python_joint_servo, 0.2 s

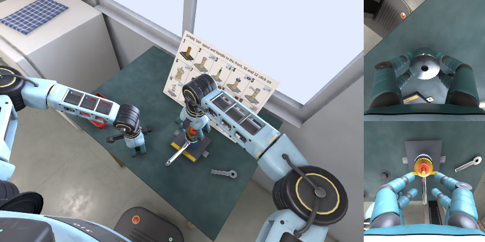R joints 100 17 -99 84 -80 84 -11, 490 -24 161, 0 0 -100, -23 -97 0, 36, tips 18 -26 131, 19 26 132, -19 23 131, -19 -23 131. L joints 91 47 -113 118 -100 70 116, 392 157 28, 0 0 -100, 73 69 -1, 40, tips 19 28 131, 19 -28 131, -19 -27 131, -19 28 131. Torso joints 718. Base. Camera 193 -96 757, 46 17 -87, 43 -90 5
right.servo_j([1.739, 0.300, -1.733, 1.473, -1.403, 1.474, -0.191])
right.gripper.move(0.036)
right.move_thumb(0.018, -0.026, 0.131)
right.move_index(0.019, 0.026, 0.132)
right.move_middle(-0.019, 0.023, 0.131)
right.move_ring(-0.019, -0.023, 0.131)
left.servo_j([1.592, 0.820, -1.977, 2.053, -1.745, 1.217, 2.019])
left.gripper.move(0.040)
left.move_thumb(0.019, 0.028, 0.131)
left.move_index(0.019, -0.028, 0.131)
left.move_middle(-0.019, -0.027, 0.131)
left.move_ring(-0.019, 0.028, 0.131)
torso.move(0.718)
base.move(0.000, 0.000, 0.000)

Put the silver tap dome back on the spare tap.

right.servo_j([1.809, 0.428, -1.710, 1.579, -1.357, 1.530, -0.011])
right.move_index(0.019, 0.026, 0.131)
right.move_middle(-0.019, 0.026, 0.131)
right.move_ring(-0.019, -0.025, 0.131)
left.servo_j([1.684, 0.849, -1.931, 2.103, -1.647, 1.294, 2.009])
left.gripper.move(0.025)
left.move_thumb(0.019, 0.017, 0.128)
left.move_index(0.019, -0.008, 0.125)
left.move_middle(-0.019, -0.009, 0.125)
left.move_ring(-0.019, 0.008, 0.125)
torso.move(0.715)
